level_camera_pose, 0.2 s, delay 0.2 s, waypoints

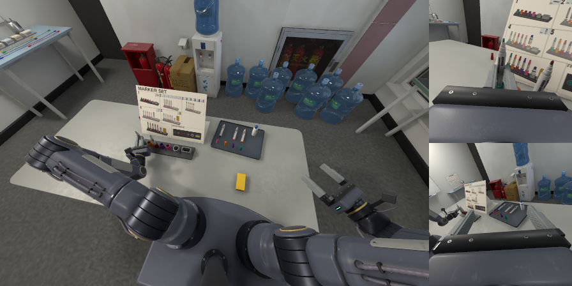R 354 472 192, -48 11 87, 86 24 45, 110. L -433 676 485, -23 5 97, 97 0 23, 14. Base. Head 14 56. Camera 760, 0 83 56, 100 0 0
R588618298452511587586524545110 L392669371477505597597500523014 B500500500 E500500

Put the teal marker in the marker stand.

L392674372477506597597500523026 E499500
